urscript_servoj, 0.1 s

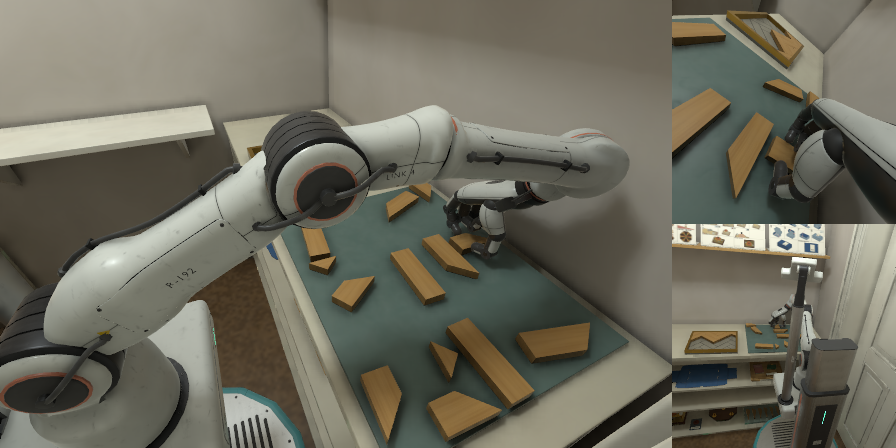R joints 6 53 50 7 99 -132, 754 63 859, 0 0 -100, 2 100 0, 22, tips 24 36 155, 24 98 156, 9 62 105, -14 57 94, -30 55 85. Torso joints 404. Base. Camera 272 -312 1326, 31 73 -61, 92 -39 0
servoj([0.0984, 0.9274, 0.8680, 0.1166, 1.7300, -2.3028])
rq_move(214)
set_thumb([0.024, 0.036, 0.155])
set_index([0.024, 0.098, 0.156])
set_middle([0.009, 0.062, 0.105])
set_ring([-0.014, 0.057, 0.094])
set_little([-0.030, 0.055, 0.085])
set_torso([0.404])
set_base([0.000, 0.000, 0.0000])

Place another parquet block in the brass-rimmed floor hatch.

rq_move(221)
set_thumb([0.024, 0.039, 0.154])
set_index([0.024, 0.095, 0.156])
set_middle([0.009, 0.062, 0.102])
set_ring([-0.014, 0.057, 0.091])
set_little([-0.030, 0.055, 0.082])
